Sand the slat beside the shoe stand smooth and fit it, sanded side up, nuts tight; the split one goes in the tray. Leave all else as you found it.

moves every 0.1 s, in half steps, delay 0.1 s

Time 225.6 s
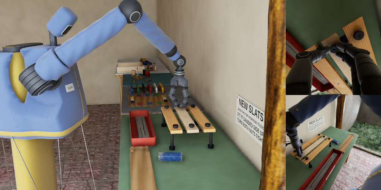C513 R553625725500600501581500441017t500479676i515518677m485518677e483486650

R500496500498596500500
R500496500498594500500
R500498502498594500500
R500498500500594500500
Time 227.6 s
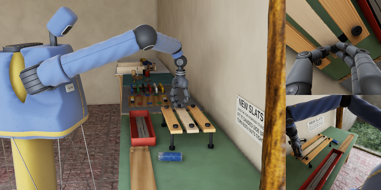C513 R554625724499600500432500573016t500481676i515519678m485519678e500517633

R498496498500590500500e504510497
R498496500500590500500e502504500
R498496500500590500500e502504500
R498496500498590500500e500502502
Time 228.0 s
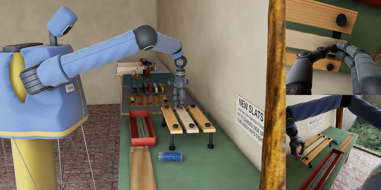C513 R554625724499600500489500599016t500481676i515519678m485519678e500517632

R500496500500590500500e500500502
R500496500500588500500
R500496500500590500500e502504500
R500496500498590500500e499498504
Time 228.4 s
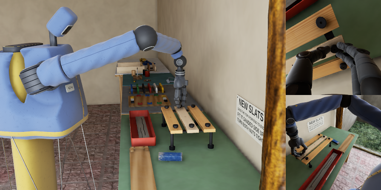C513 R553625724499600501551500586016t500480676i515519678m485519678e500517631

R498496500498590500500
R498496500500590500500t500508497i500492497m500492498e504512499
R500496500500592500500t500502499i500498499m500498499
R498496500498584500500t500499500i500501500m500501500e506518501
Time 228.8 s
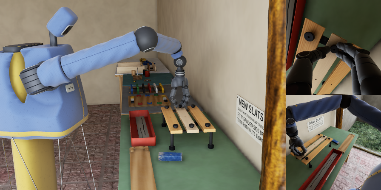C513 R553625725500600501593500538017t500479676i515519678m485518678e501519631

R498496500500552500500t500499500i500503500m500503500e502504502
R498496500500520500500t500498500i500504500m500504500
R498496500t500498500i500503500m500504500
Rt500498499i500503500
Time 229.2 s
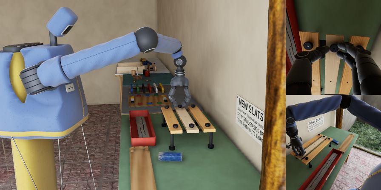C513 R553625724500600501600500506023t500477676i515522678m485522678e501519630

Rm500502500
Rt500498500
Rm500501500
Rm500501500
R496498503
R497498505
hold
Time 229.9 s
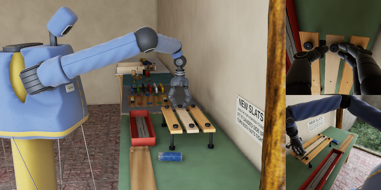C513 R553625724500600501600500507028t500474676i515525678m485525678e501519631

hold
R498498500
hold
R498498502500478498500e488466516
R500498502500440498500e480442527
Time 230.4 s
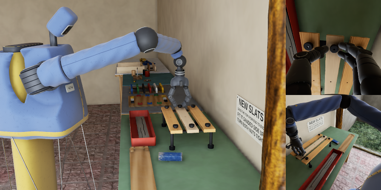C513 R553625725500600501600500507028t500474676i515525678m485525678e501519631

R500494502500414498500
R500496500500406500500e484464518
R500498498500408500500
R500498500500410500500e492482513
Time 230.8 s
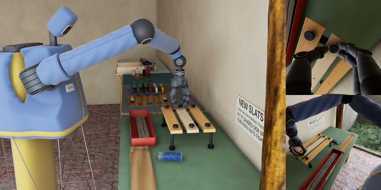C513 R554625725500600500583500556028t500474676i515525678m485525678e497509635

R498498502500410500500
R498498502500408498500
R498496500502406498500e484468518
R498496500502406500500
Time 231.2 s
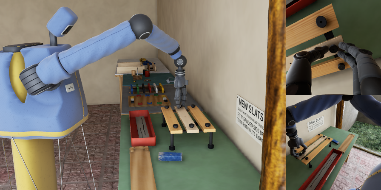C513 R554625725500600500531500595028t500474676i515525678m485525678e494503638

R498496500500406500500
R498498502500406500500e480468529
R498500502500406500500
R498498500500406500500
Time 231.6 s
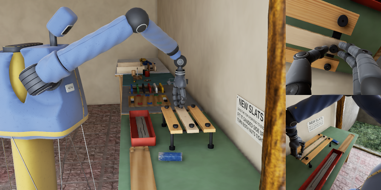C513 R554625725500600500465500594028t500474676i515525678m485525678e490496643

R498498500502406500500e478468529
R498496500502406500500
R498496500502406498500
R496498501500406498500
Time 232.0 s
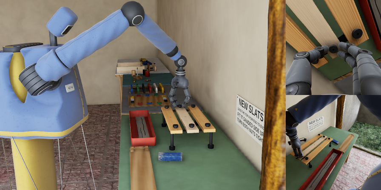C513 R554625725499600500414499551028t500474676i515525678m485525678e485488649

R498498502500406500500e475476538
R498498502502410500500
R498498500502410500500e494494513
R498496500502412500500e504506499
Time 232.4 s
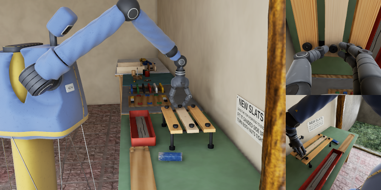C513 R554625725499600500401499486029t500474676i515525678m485525678e479482657

R498498500500410500500e506508497
R498498500500410498500e506508499
R498496500500410498500e501502504
R496498501502412500500e502504502
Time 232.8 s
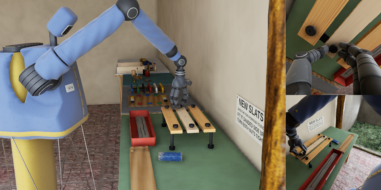C513 R554625725500600500429500429029t500474676i515525678m485525678e479482656

R496498501500412500500e506508497
R498498500500410500500e504506499
R498498500500410500500e504504501
R498496500500410500500e508508497
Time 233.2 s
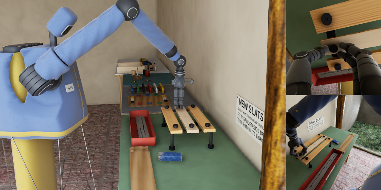C513 R554625725500600500486500401029t500474676i515525678m485525678e479482657

R496498501502412500500e504506499
R498500500502412500500e502506502
R498498500500410500500t500501500i500498500m500498500e501502504
R496498503500410500500t500504500i500495500m500496500e508508497
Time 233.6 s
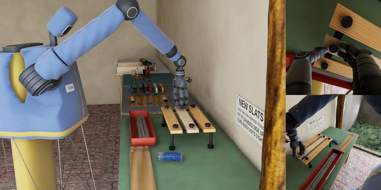C513 R554625725500600500548500412029t500474676i515525678m485525678e479482656

R496500501500410500500m500496500e506506499
R496500501500438500500t500504500i500495500m500496500
R498498500500470500500t500504500i500495500m500496500e502504500
Rt500499500i500499500m500496500
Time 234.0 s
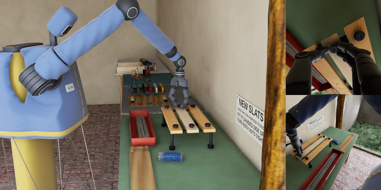C513 R554625725500600500588500453021t500477676i515521678m485521678e479482657

Rt500501500i500498499m500499500
R498498500500502500500t500506498i500494498m500496499
R498498502500528500500t500511496i500491497m500494497e526528472
R498496502500564500500i500492497e550560440
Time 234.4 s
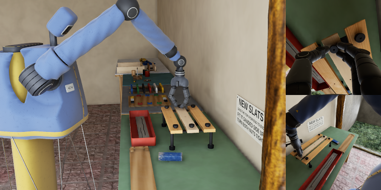C513 R554625725500600500590500456019t500478676i515520678m485519678e479482656

R500498500500588500500t500510496i500492497m500492497
R500496500500596500500t500511496i500490497m500491497
R500494502498596500500t500513495i500490497m500491497
R500496502498594500500
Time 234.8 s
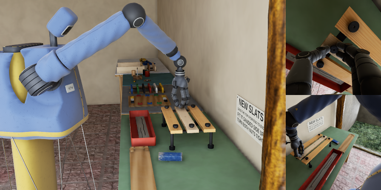C513 R554626725500600500554500416017t500479676i515518678m485519677e487492646

R500496502498594500500t500514495i500490496m500491497
R502496502500596500500i500489496
R502496500500594500500
R502496500500594500500
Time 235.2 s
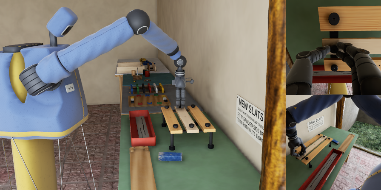C513 R554626726500600500489500401016t500480676i515519678m485519677e492500641

R502496500498592500500e517534490
R502496498498592500500e513526494
R500496498498592500500
R502496498500592500500
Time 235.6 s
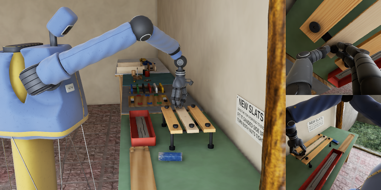C513 R554626725500600500429500429016t500480676i515518678m485519678e496507637

R500496498500592500500
R500496498500594500500
R500496498498592500500
R500494498498592500500e509528495
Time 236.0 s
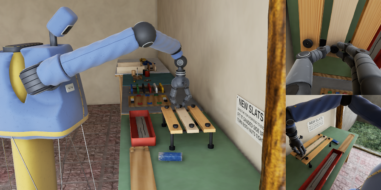C513 R555626725500600500401500488016t500480676i515519678m485519678e499514634

R498496498500590500500e500500502
R498496498500590500500
R498494498500590500500e504510497
R498496498500590502500e504512497
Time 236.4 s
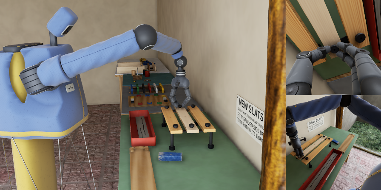C513 R555626725500600500414500551016t500480676i515519678m485519678e500517632

R496494499498588500500e497492505
R496494499498590500500e499496504
R496494501500590500500
R496496501500590500500e500500500
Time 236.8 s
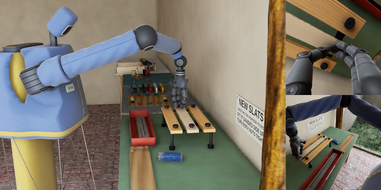C513 R554626724500600500462500592016t500481676i515519678m485519678e500517632

R496496501500590500500
R496494503498588500500e499498504
R496496501500590502500e499496504
R496494503500590500500
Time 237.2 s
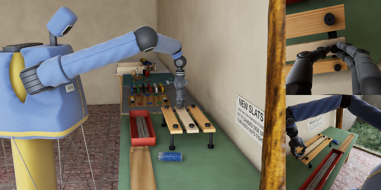C513 R554626724500600500525500597016t500481676i515519678m485519678e500518631

R496494503500590500500e501500504
R498496502500592500500e501500506
R498494502500592500500t500510496i500490496m500492497e503506504
R498494502500592500500t500504499i500496499m500497499e501502504
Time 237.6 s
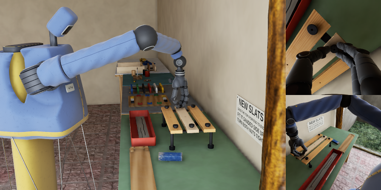C513 R553626724500600500579500562016t500480676i515519678m485518678e500517632

R498496502500588500500t500499500i500501500m500501500e501502506
R498494502500562500500t500499500i500502500m500503500e501500506
R498496502500528500500t500498499i500504500m500504500e499496506
Rt500497499i500505500m500505500
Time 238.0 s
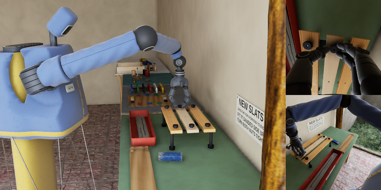C513 R553626725500600500600500508020t500478677i515520678m485519678e500517632

Ri500504500m500503500
Rt500498500m500502500
Rm500501500
R498498500500496500500
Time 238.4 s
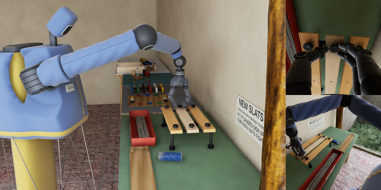C513 R553625725500600500600500506027t500475676i515525678m485524678e500516632

R498498502500468500500e492476513
R500496502500434500500t500499501
R498494502500412500500e483458521
R498496502500406500500t500499500m500501500
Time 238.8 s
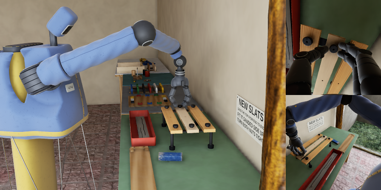C513 R554625725500600500593500536028t500474677i515525678m485524678e498512634

R498498500500406500500
R498498500502406500500e484468516
R500498500502406500500
R498496500502406498500
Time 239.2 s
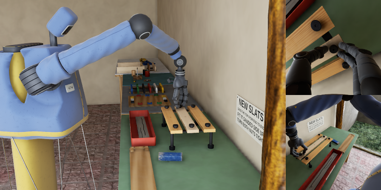C513 R554625725500600500550500587029t500473676i515525678m485525678e494504638

R498496502500406498500e481466525
R498498500500404500500
R498498502500406500500e480466531
R500498500502408500500
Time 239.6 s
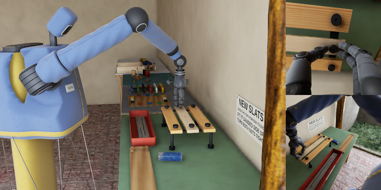C513 R554625725500600500485500599029t500473676i515525678m485525678e490496643

R498496500502406500500
R498498502500406498500e477470534
R498498502500406498500
R498496502500406500500
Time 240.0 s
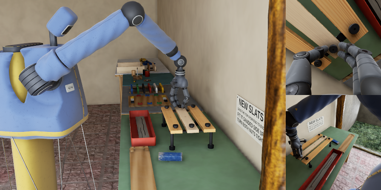C513 R554625725500600500426500567029t500473676i515525678m485525678e485489648

R498498500502406500500e477474536
R498500500502406500500
R498496500500406500500e485488524
R498496500500410500500e499502506
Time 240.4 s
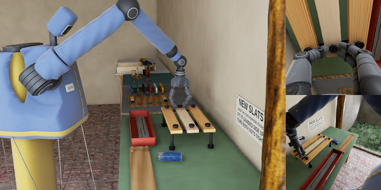C513 R554625725499600500400499506029t500473676i515525678m485525678e480482656

R498498500502410500500e507508493
R498498500502410500500e504504497
R498498500502410498500e504504499
R496496501500412498500e505508495
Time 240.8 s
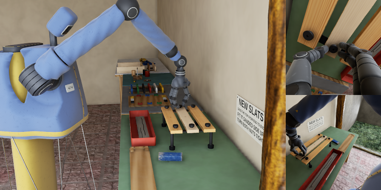C513 R554625725500600500417500444029t500473676i515525678m485525678e479482657

R496498501500412500500e504508499
R498498500500410500500e504506501
R498496500500410500500e506506497
R496498501500410500500e504506499
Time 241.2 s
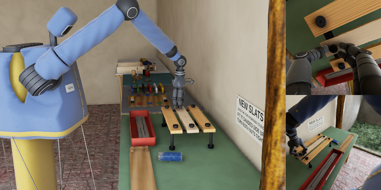C513 R554625725500600500467500406029t500473676i515525678m485525678e479482657

R498498500500410500500e503504504
R498498500502410500500e502502502
R498498500502412500500e506506497
R496500501500412500500e504508499
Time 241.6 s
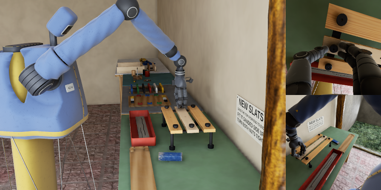C513 R554625725500600500531500405029t500473676i515525678m485525678e479482657

R496498503500410500500t500504500i500494499m500496500e501504506
R496498503500410500500e502504502
R496498501502416500500t500504500m500496500e507508495
R498500500500446500500t500504500i500499500m500496500
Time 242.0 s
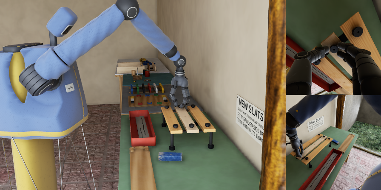C513 R553625725500600500582500442023t500477676i515521678m485522678e479482657

Rt500504500i500501500m500496500
Rt500499500m500496500
R498498500t500502499i500498499m500498499
Rt500508497i500493498m500494498
Rt500511496i500492497m500493497
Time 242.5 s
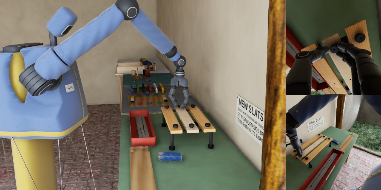C513 R553625725500600500590500456020t500478676i515521678m485520678e479482657

R498498502502520500500t500507498i500495499m500496499e524526470
R498498502500556500500t500507497m500495498e552558436
R500496500500584500500t500508497i500494498m500493497e555568436
R502496502500594500500t500510496i500492497m500492497
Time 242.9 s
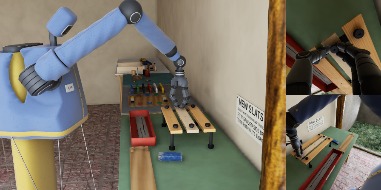C513 R553626725500600500576500435018t500480676i515520678m485519678e483486651

R501496504498594500500t500512495i500492497m500492497
R500496502498596500500t500513495i500491497m500491497
R502496502498596500500
R502496500500594500500
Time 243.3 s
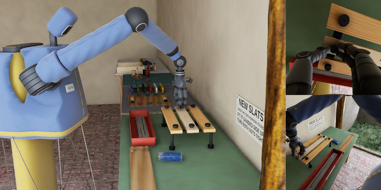C513 R554626726500600500518500402017t500480676i515519677m485518677e490496643

R502496500500594500500
R502496500498594500500
R502496500498592500500e517534492
R502496500498592500500e511524492
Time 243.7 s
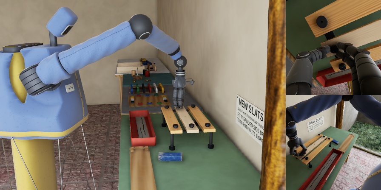C513 R554626726500600500453500412017t500480676i515519677m485519677e495504638

R500496498500592500500
R500496498500592500500
R500496498500594500500
R500496498498594500500e513534492
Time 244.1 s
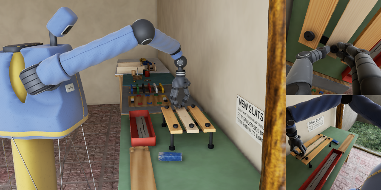C513 R555626725500600500409500459017t500480676i515519677m485519677e497510635

R500496498498594500500
R498494498498592500500
R498496498500590500500e504510497
R498496498500590500500e500500500
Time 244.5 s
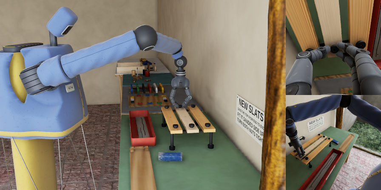C513 R555626725500600500403500525016t500480676i515519677m485519677e500517633

R498494498500590500500
R498496498500590500500e506516497
R496496499500590502500e499494504
R496494499498590500500e497490507
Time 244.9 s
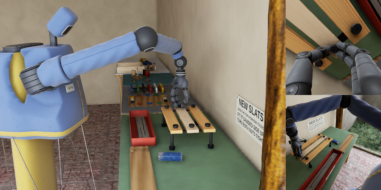C513 R555626724500600500438500578016t500481676i515519677m485519677e500518632

R496494501498590500500e500502502
R496496501500590500500e500500502
R496494501500590500500
R496494501500590500500e500500502
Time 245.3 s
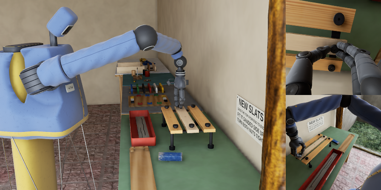C513 R554626724500600500497500600016t500481676i515519677m485519677e500517632

R496496503500590502500e499498504
R496494503500590500500
R496496503500590500500e502506502
R498496502500590500500e501500504
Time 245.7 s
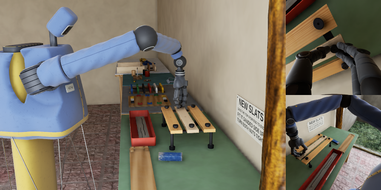C513 R554626724500600500558500581016t500480676i515519677m485518677e500518631

R499494504500592500500t500511496m500492497
R499496504500592500500t500505499i500496499m500496499e503506504
R499496504500592500500t500500499i500501500m500501500e499498508
R499494504498568500500t500499499i500502500m500502500
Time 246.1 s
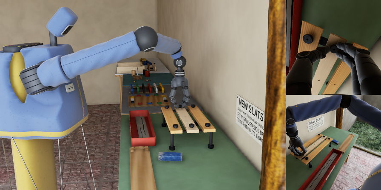C513 R553626725500600500596500529017t500479676i515519677m485518677e500518631

R498496502500534500500t500498499i500504500m500504500e499496506
Rt500498500i500504500
Rm500503500
hold
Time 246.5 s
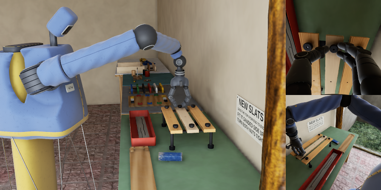C513 R553625725500600500600500506024t500476676i515523678m485522677e500516632

hold
Rt500499500i500501500m500502500
hold
R498496502500476500500t500499500e493482511
R500494502500440500500t500499500e486464518
R498494502500414500500
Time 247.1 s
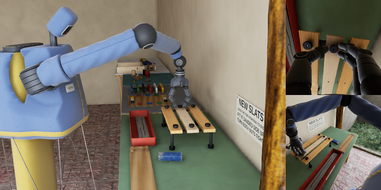C513 R554625725500600500598500518027t500475676i515524678m485524677e499515633

R498496500500406500500e484464518
R498498500500406500500t500499500
R498496500500406500500
R498498500502406498500e484468518
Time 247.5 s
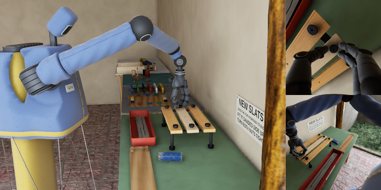C513 R554625725500600500566500575028t500474676i515524678m485524678e496506637

R500498500502406500500
R500496500500406500500
R498498502500406500500e482468527
R498498502500406498500
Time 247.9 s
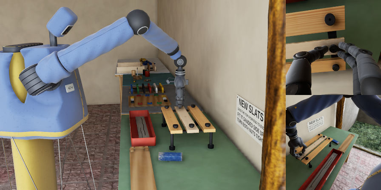C513 R554625725500600500505500600029t500474676i515524678m485524678e492499641

R498498500502406498500e478464527
R498498500502406500500
R498496500500406500500
R496498503500406500500
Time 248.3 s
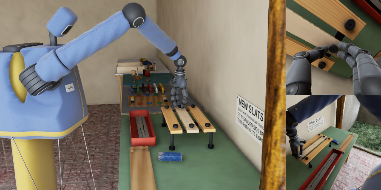C513 R554625725500600500441500581029t500474676i515524678m485524678e487491646

R498498502500406500500e477472534
R498498500502406500500
R498496500502406500500
R498496500502406500500
